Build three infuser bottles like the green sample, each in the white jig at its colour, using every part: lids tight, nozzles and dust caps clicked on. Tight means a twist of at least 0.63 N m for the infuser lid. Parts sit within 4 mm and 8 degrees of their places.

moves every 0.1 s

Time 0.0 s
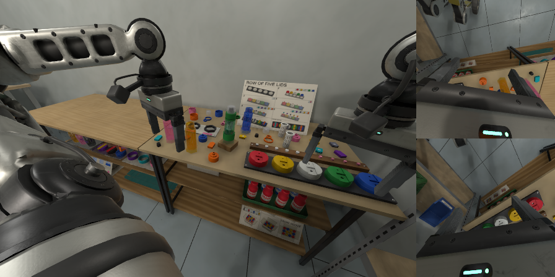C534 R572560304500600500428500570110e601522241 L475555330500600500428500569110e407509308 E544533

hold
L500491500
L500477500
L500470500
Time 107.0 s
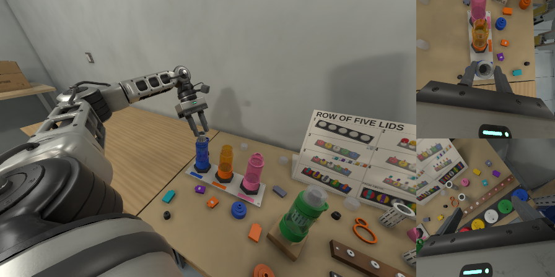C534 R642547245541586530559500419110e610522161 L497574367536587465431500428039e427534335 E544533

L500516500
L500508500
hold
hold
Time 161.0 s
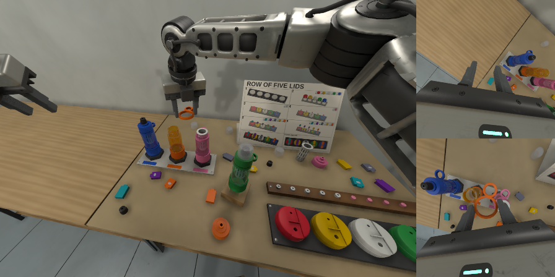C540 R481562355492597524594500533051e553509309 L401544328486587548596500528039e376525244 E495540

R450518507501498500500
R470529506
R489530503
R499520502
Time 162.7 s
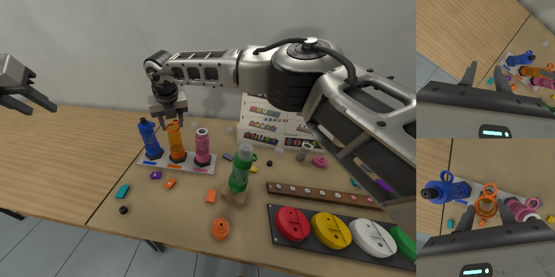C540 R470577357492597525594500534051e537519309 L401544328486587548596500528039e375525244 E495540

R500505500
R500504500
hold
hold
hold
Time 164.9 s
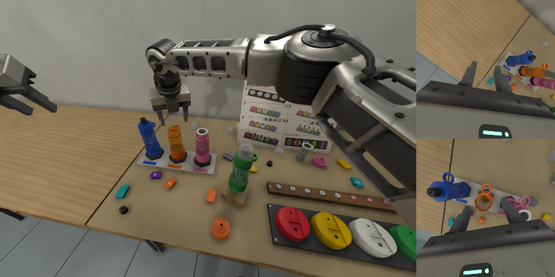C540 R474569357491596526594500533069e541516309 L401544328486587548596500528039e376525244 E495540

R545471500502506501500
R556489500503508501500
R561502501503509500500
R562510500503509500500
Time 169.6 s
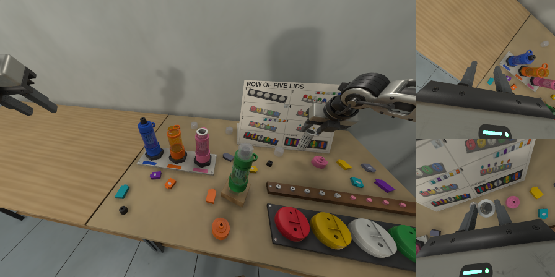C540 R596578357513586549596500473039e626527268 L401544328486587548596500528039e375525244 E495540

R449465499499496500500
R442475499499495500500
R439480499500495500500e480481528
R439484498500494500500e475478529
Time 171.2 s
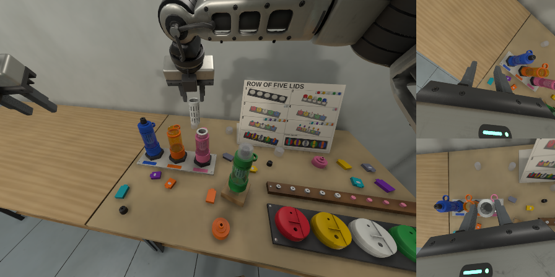C540 R488548353498587550600500505039e561501305 L401544328486587548596500528039e375524244 E495540

R442501498501494500500
R459513499
R479521500500498501500
R493515501
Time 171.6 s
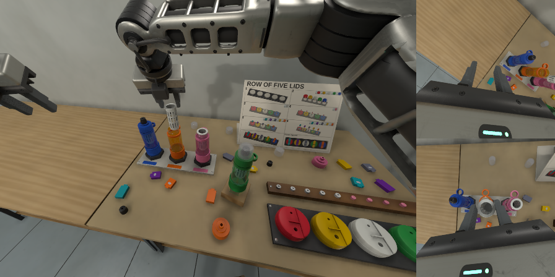C540 R473554353495587549600500510039e545504306 L401544328486587548596500528039e376525244 E495540

R498505501
R500501500
hold
hold
hold
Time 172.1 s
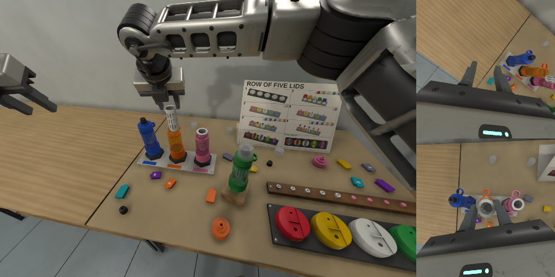C540 R472554353495587550600500510039e545505306 L401544328486587548596500528039e376525244 E495540

hold
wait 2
R495501510
R491502518
R493506513
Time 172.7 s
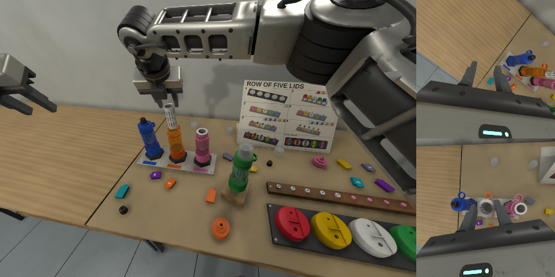C540 R470555357495587549600500510039e541507306 L401544328486587548596500528039e376525244 E495540

R497507504
R500508500
R500512500
R500521500
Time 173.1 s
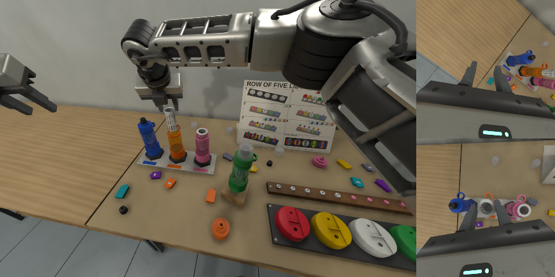C540 R470560358495587550600500510039e541509307 L401544328486587548596500528039e376525244 E495540

R500528500
R501531500
R501532500
R500525500
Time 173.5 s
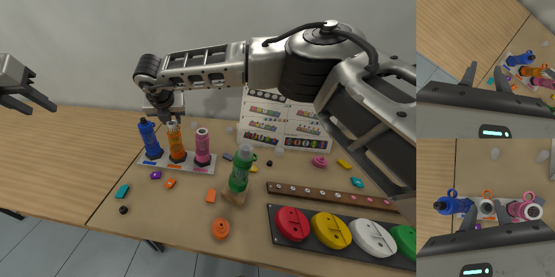C540 R470573358495587550600500510039e541515309 L401544328486587548596500528039e375525244 E495540

R499516500
R500508499
hold
hold
hold
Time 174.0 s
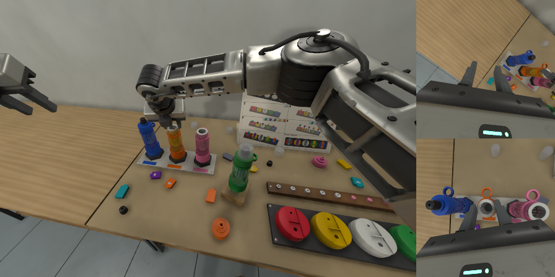C540 R470576358495587550600500510039e541517309 L401544328486587548596500528039e375525244 E495540

R500499501500500500518
hold
hold
hold
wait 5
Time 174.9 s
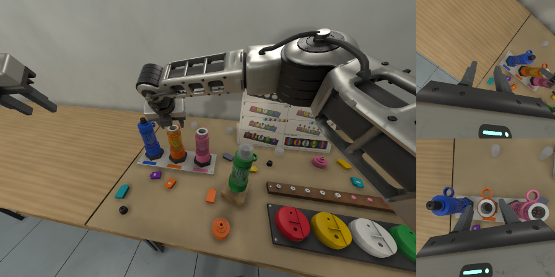C540 R470576358495587550600500510057e541517309 L401544328486587548596500528039e376525244 E495540

hold
R500483500
R504468499500498500500
R521471498498488499500
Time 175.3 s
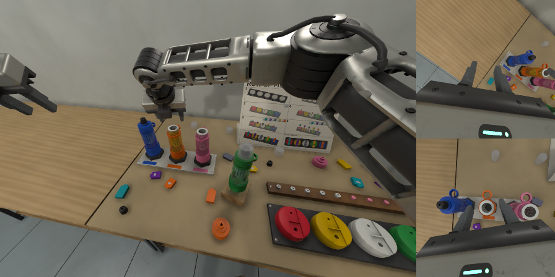C540 R472568357493587549599500514057e542514309 L401544328486587548596500528039e376525244 E495540

R539484497496478499516
R550497498495473499500
R553507496494471498500e567507498
R556514495494469497500
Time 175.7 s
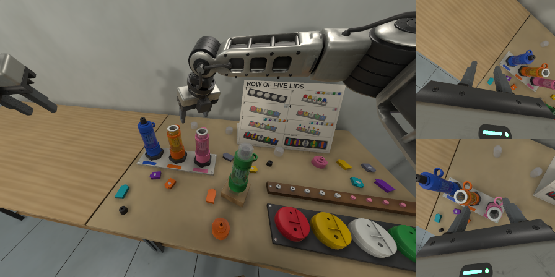C540 R493567356478590537585500552073e569513310 L401544328486587548596500528039e375525244 E495540

R558517495495468496500
R560518495495468495500
R560517494495467495500
R561517495496467495500
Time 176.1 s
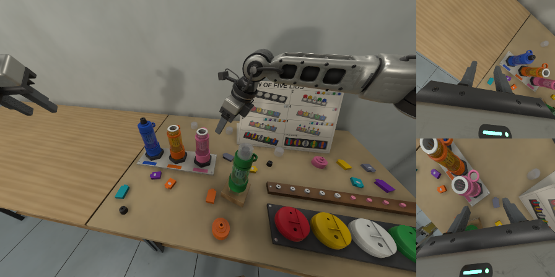C540 R520575354470594517550500586073e593522304 L401544328486587548596500528039e375525244 E495540

R562517495497467494500
R562517495498467493500
R562517496499467493500
R563517496499467494500e518506486
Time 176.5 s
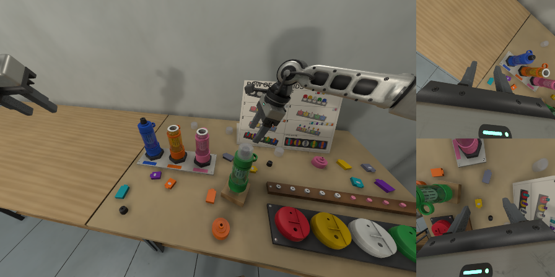C540 R547582352475597501503500600073e605528296 L401544328486587548596500528039e375525244 E495540

R563517496500467494500
R563516497501467493500
R563517497502467493500
R564517498503467494500
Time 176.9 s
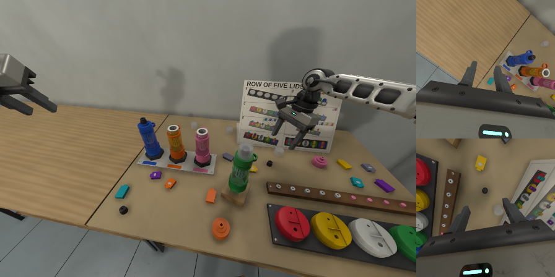C540 R575590351486599493455500589073e613531290 L401544328486587548596500528039e376525244 E495540

R564517499503467494500
R563517499504467495500
R562517499505467495500
R561519499505468496500e510504486
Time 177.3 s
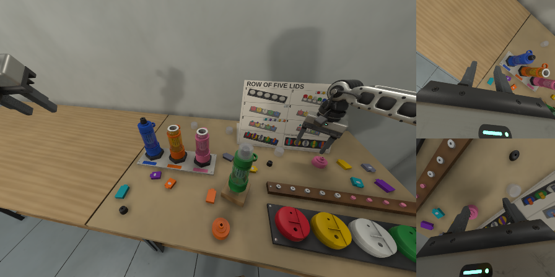C540 R603597350496600495418499557073e618534283 L401544328486586548596500528039e375525244 E495540

R557520499505469497500e509504488
R544521500504476497500e506504492
R528521500503485498500
R513512501502493499500
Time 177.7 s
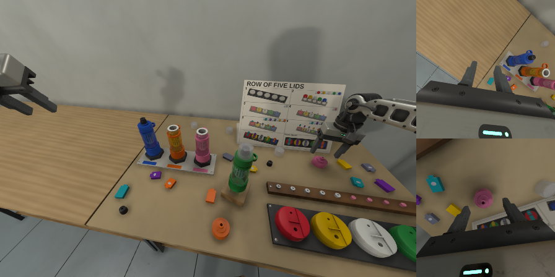C540 R620606350500600500404500530073e621536280 L401544328486587548596500528039e375525244 E495540

R504504500
hold
R499500500500500500500
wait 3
R500512500
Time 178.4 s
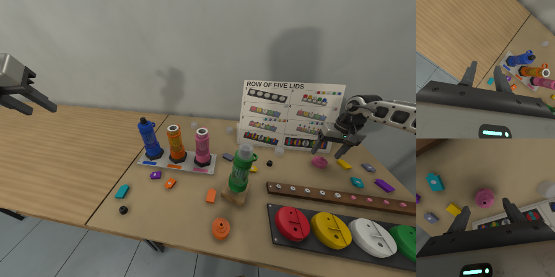C540 R620606350500600500404500529073e621536280 L401544328486587548596500528039e376525244 E495540

R501524500
R501528499
R501525499
R501515499
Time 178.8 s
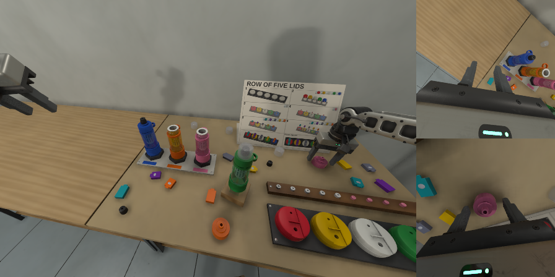C540 R621617350500600500404500529073e620540281 L401544328486587548596500528039e375525244 E495540

hold
hold
R500500500500500500460
R500500500500500500460
R500500500500500500460
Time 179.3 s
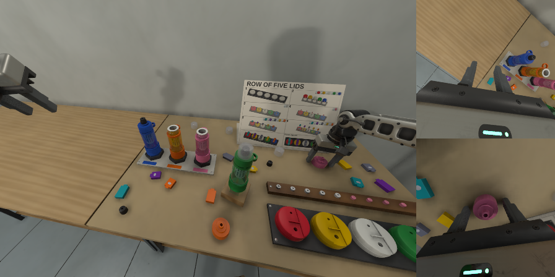C540 R621619350500600500404500529073e619541281 L401544328486587548596500528039e375525244 E495540

hold
R500500500500500500460
R500500500500500500490
R500500500500500500490
R500500500500500500490
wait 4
R490489501500497500500
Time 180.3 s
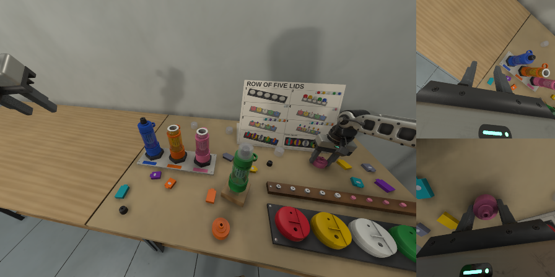C540 R620618350500600500404500528049e619541281 L401544328486587548596500528039e375525244 E495540

R478478501500494500500
R462474501500491500500
R450476500499488500500
R444476501499487500500
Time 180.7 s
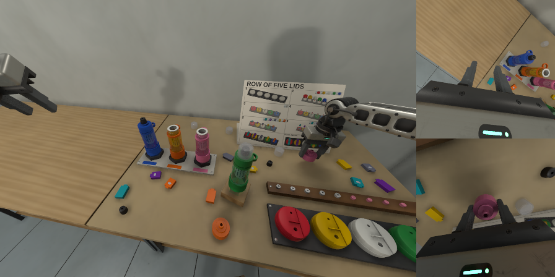C540 R602607350500600500401500513049e620537281 L401544328486587548596500528039e375525244 E495540

R443476502500487500500
R443476501500486500500e488490515
R443476501500486501500e485488518
R443476501500486501500
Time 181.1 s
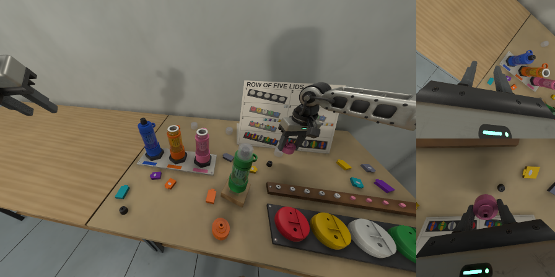C540 R577597351500600500400500492049e615533288 L401544328486587548596500528039e375524244 E495540

R443477501499486500500
R443476501500486500500
R443476501500486500500
R443476501500486500500
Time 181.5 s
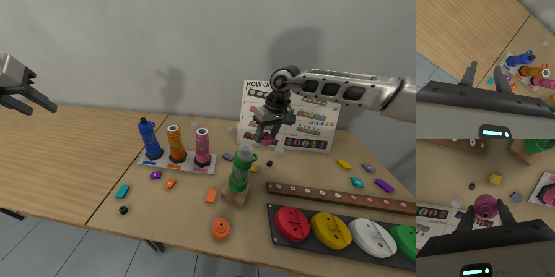C540 R552586351501600500404501471049e604529298 L401544328486587548596500528039e375525244 E495540

R443476502500486500500
R443476501500486500500e461487521
R443476501500487501500e458486519
R443476501500487501500e454486517
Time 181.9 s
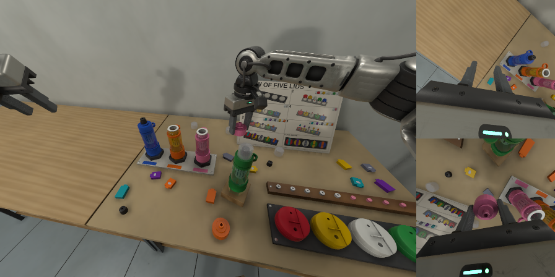C540 R527575351500600500412500452049e587524307 L401544328486587548596500528039e376525244 E495540

R443477502500486500500
R443479502500486500500
R445483501500487500500
R457494500501489500500
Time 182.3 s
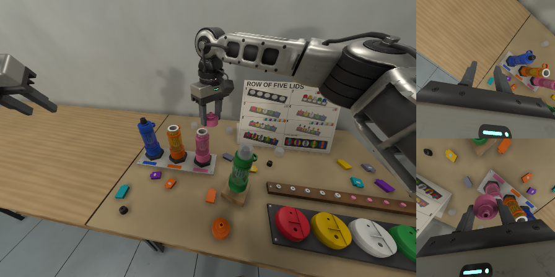C540 R502567352501600499424500435049e564519312 L401544328486587548596500528039e376525244 E495540

R471504500501493501500
R486506501500497501500
hold
hold
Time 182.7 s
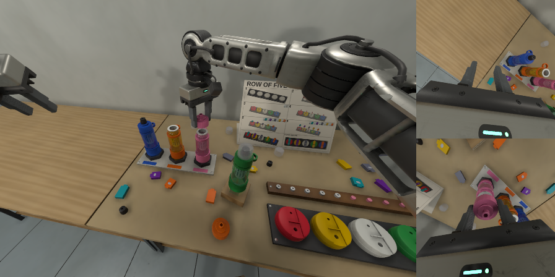C540 R497569352500600500427500432049e556520312 L401544328486587548596500528039e376525244 E495540

hold
hold
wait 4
R500512500
R501523500
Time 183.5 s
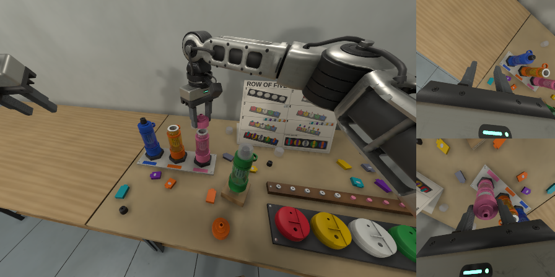C540 R497571352500600500427500432049e557521313 L401544328486586548596500528039e376525244 E495540

R501520500
R501510500
R500505499
R499503500
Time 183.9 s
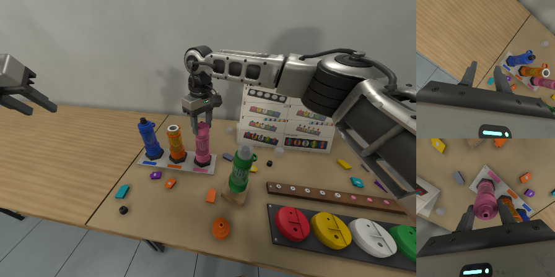C540 R497577352500600500427500432049e558524313 L401544328486587548596500528039e375525244 E495540

R499503501
R500505500
hold
R500501500
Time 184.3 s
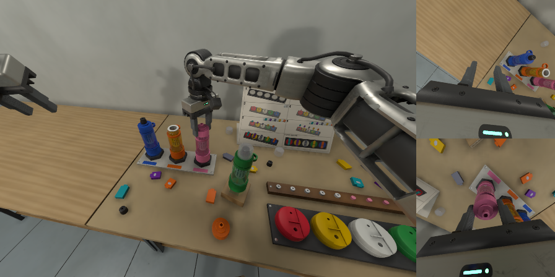C540 R497578352500600500427500432049e558525313 L401544328486587548596500528039e375525244 E495540

hold
hold
R500503500
R500506500
R500505500
